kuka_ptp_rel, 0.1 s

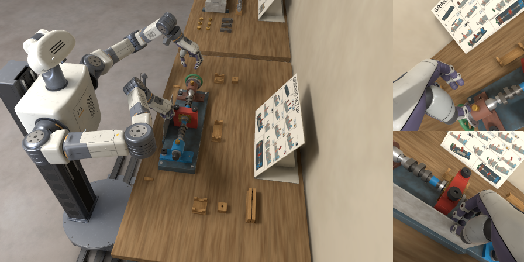R joints 94 -7 -94 108 -127 95 -67, 405 173 118, 4 10 -99, 100 5 5, 0, tips 16 42 124, 24 55 125, 6 54 125, -10 43 56, -22 42 51. L joints 55 71 -20 115 73 -96 31, 489 383 263, 0 0 -100, -100 0 0, 38, tips 15 -20 125, 24 -73 125, 6 -73 125, -10 -40 66, -21 -39 59. Torso joints 634. Base. Camera 693 -831 1145, -10 67 -74, 99 14 0

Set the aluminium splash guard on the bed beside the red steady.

R: PTP_REL {A1 -1.26, A2 -0.01, A3 -0.19, A4 -0.06, A5 -1.24, A6 0.28, A7 -0.19}
L: PTP_REL {A1 -1.04, A2 0.46, A3 0.17, A4 0.39, A5 -0.05, A6 0.86, A7 0.17}
SET_torso({t1 4.4})
